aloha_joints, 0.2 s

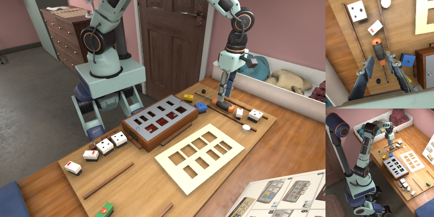R joints -39 35 1 93 -1 52 33, 439 338 867, 0 0 -100, 13 -99 0, 38. Torso joints 282. Base. Camera 802 -225 1278, -65 45 -61, 58 82 -1
[-0.674, 0.603, 0.024, 1.625, -0.018, 0.913, 0.573, 0.27, 0.282, 0.000, 0.000, 0.000]

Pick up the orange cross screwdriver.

[-0.674, 0.612, 0.024, 1.629, -0.018, 0.899, 0.573, 0.27, 0.282, 0.000, 0.000, 0.000]
